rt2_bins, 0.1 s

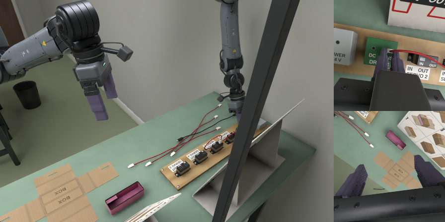R 374 78 371, 10 14 -99, 95 -32 5, 94. L 238 654 58, 45 17 -88, 35 -94 0, 11. Base. Camera 878 81 708, -76 25 -60, 29 96 2

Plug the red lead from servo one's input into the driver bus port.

0 128 128 128 128 128 128 0 128 128 127 128 128 128 255 128 128 128
